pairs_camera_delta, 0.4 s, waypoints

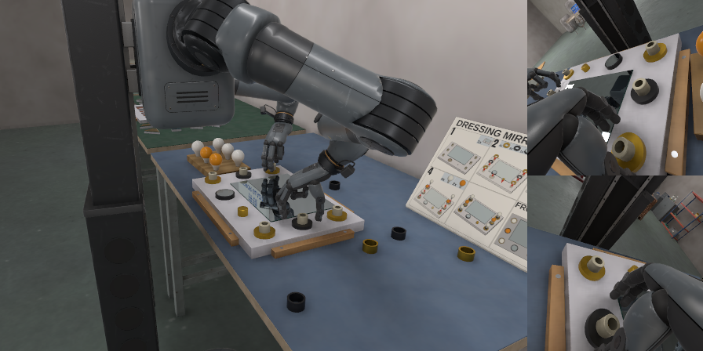R 92 94 991, -2 92 39, -98 -10 18, 67, tips 17 3 124, 27 86 125, 6 87 125, -13 42 62. L 29 -42 1339, -2 93 36, 33 -34 88, 67, tips 17 -3 124, 27 -87 125, 6 -86 125, -13 -40 63. Base. Camera 507, 1 -93 -36

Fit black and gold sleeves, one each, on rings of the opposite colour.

R: position x=+55 y=-28 z=-24 rotation rx=-0.3 ry=+10.5 rz=+4.2 grip=-2 thumb thumb_x=+0 thumb_y=+3 thumb_z=+0 index index_x=+0 index_y=+1 index_z=+0 middle middle_x=+0 middle_y=+1 middle_z=+0 ring ring_x=+0 ring_y=-1 ring_z=+3 | L: position x=+33 y=-44 z=+20 rotation rx=+0.3 ry=-16.9 rz=-6.6 grip=-2 thumb thumb_x=+0 thumb_y=-2 thumb_z=+0 index index_x=+0 index_y=-1 index_z=+0 middle middle_x=+0 middle_y=-1 middle_z=+0 ring ring_x=+0 ring_y=+0 ring_z=+3 | base forward=+0 left=+0 turn_left=+0.0
